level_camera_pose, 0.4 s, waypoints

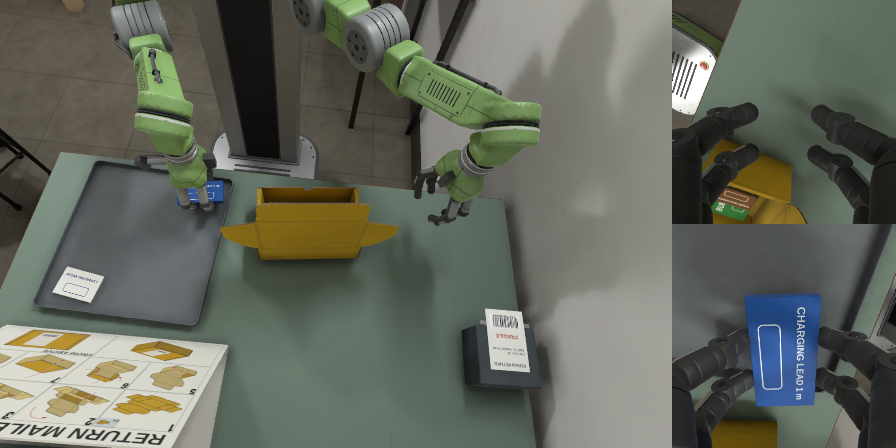R -222 757 406, 1 100 1, -12 -1 99, 46, tips 19 -31 146, 18 31 146, -18 31 146, -18 -31 146. L 270 684 366, -14 99 -1, 45 6 -89, 39, tips 18 28 147, 18 -28 147, -18 -28 147, -18 28 146. Base. Camera 808, 9 91 41, 100 -10 0
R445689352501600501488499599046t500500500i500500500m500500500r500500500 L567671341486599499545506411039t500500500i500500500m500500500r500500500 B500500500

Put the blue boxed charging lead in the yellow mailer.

R457675342501600501493499600031t500514496i500480494m500480494r500520495 L567671341486599499545506411040i500499500
